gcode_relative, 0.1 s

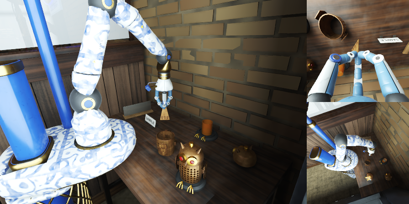R 407 121 198, -4 3 -100, 28 96 2, 0, tips 0 -9 146, 6 4 145, -5 4 146. Base. Camera 145 -647 561, 24 89 -38, 96 -29 -7

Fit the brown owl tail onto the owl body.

G91 G1 X3.0 Y-14.0 Z0.8 A0.3 B0.0 C6.6 S3.4
